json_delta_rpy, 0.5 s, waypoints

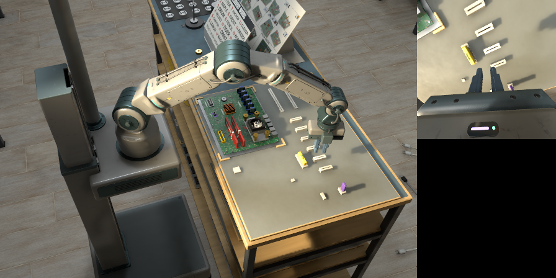R 634 -221 106, 0 0 -100, 94 -35 0, 16. Base. Camera -25 -1017 1257, 20 63 -75, 95 -32 -1

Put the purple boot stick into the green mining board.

{"arm": {"position": {"x": 34.1, "y": -123.6, "z": -16.4}, "rotation": {"roll": -0.1, "pitch": 0.2, "yaw": 16.8}}}
